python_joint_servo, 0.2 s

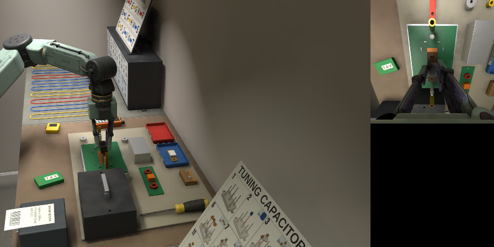R joints -69 104 78 123 -109 -92 34, 610 34 110, 0 0 -100, 100 0 0, 21. Torso joints 618. Base. Camera 473 -1078 750, 31 84 -45, 95 -31 7
arm.servo_j([-1.210, 1.820, 1.358, 2.152, -1.899, -1.607, 0.595])
arm.gripper.move(0.021)
torso.move(0.618)
base.move(0.000, 0.000, 0.000)

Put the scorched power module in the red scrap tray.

arm.servo_j([-1.201, 1.850, 1.301, 2.056, -1.950, -1.673, 0.657])
arm.gripper.move(0.012)
